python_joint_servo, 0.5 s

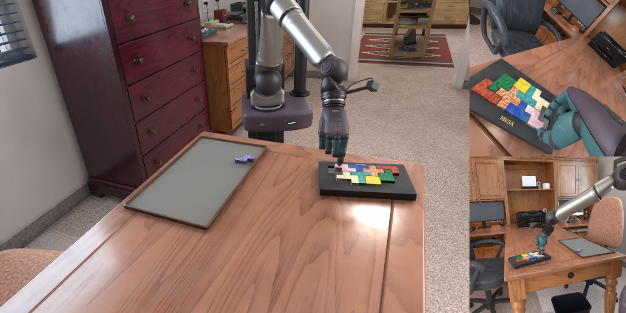R joints -6 25 16 93 -40 35 58, 607 148 58, 0 5 -100, 98 -19 0, 14, tips 15 26 124, 15 67 125, 6 44 74, -10 40 66, -22 39 59. Torso joints 461. Camera 1424 -113 550, -87 -2 -50, 1 100 -6
arm.servo_j([-0.110, 0.431, 0.276, 1.627, -0.701, 0.607, 1.018])
arm.gripper.move(0.014)
arm.move_thumb(0.015, 0.026, 0.124)
arm.move_index(0.015, 0.067, 0.125)
arm.move_middle(0.006, 0.044, 0.074)
arm.move_ring(-0.010, 0.040, 0.066)
arm.move_little(-0.022, 0.039, 0.059)
torso.move(0.461)

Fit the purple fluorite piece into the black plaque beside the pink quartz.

arm.servo_j([0.353, 0.385, 0.587, 1.741, -0.401, 0.455, 0.307])
arm.gripper.move(0.036)
arm.move_thumb(0.015, 0.012, 0.124)
arm.move_index(0.015, 0.082, 0.125)
arm.move_little(-0.021, 0.039, 0.060)
